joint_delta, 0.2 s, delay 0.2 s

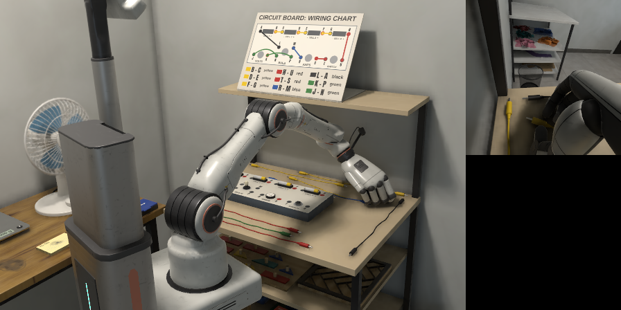R joints -14 56 62 -71 81 124, 835 6 748, 42 -10 -90, -23 -97 0, 8, tips 25 45 155, 25 87 156, 9 62 105, -14 57 94, -30 56 85. Torso joints 380. Camera -537 -967 1519, 56 75 -34, 79 -61 -5

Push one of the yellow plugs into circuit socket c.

R500503498500500501493t499505500i500496500m500500500r500500500l500500499
